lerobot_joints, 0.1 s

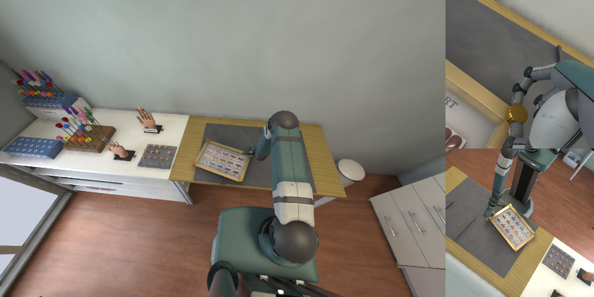R joints -2 71 100 -29 18, 607 42 39, 3 19 -98, 98 -21 -1, 8, tips 16 30 107, 28 61 108, 7 45 63. Torso joints 807. Base. Camera 11 180 967, 56 6 -83, 11 -99 0
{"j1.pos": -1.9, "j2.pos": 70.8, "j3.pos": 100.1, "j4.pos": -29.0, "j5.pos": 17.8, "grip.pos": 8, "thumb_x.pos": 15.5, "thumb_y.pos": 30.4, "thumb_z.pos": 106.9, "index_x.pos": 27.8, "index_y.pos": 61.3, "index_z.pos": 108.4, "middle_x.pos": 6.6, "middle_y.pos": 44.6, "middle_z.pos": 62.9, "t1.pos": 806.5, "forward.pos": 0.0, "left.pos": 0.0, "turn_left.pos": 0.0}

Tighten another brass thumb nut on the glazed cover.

{"j1.pos": -1.9, "j2.pos": 70.8, "j3.pos": 100.1, "j4.pos": -29.1, "j5.pos": 17.6, "grip.pos": 0, "thumb_x.pos": 20.4, "thumb_y.pos": 45.1, "thumb_z.pos": 98.6, "index_x.pos": 20.9, "index_y.pos": 45.5, "index_z.pos": 97.9, "middle_x.pos": 6.6, "middle_y.pos": 44.6, "middle_z.pos": 62.8, "t1.pos": 806.6, "forward.pos": 0.0, "left.pos": 0.0, "turn_left.pos": 0.0}
